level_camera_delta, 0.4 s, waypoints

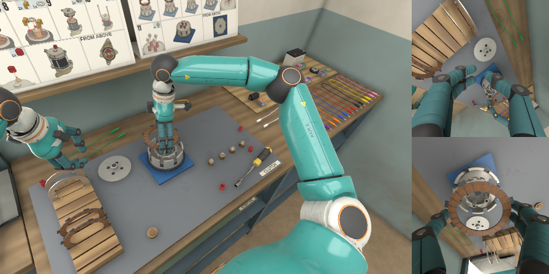R -93 528 491, -8 100 -4, 32 -2 -95, 106, tips 0 -64 146, 12 60 147, -12 58 147. L -284 479 360, 17 93 33, 0 -34 94, 14, tips 0 16 145, 12 -15 147, -12 -15 147. Base. Camera 692, 7 73 68, 100 -9 0

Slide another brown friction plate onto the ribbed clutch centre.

R509539509505504490485t500503500i500500500m500496501 L454526485469446503500t500500500i500500500m500500500 B500500500
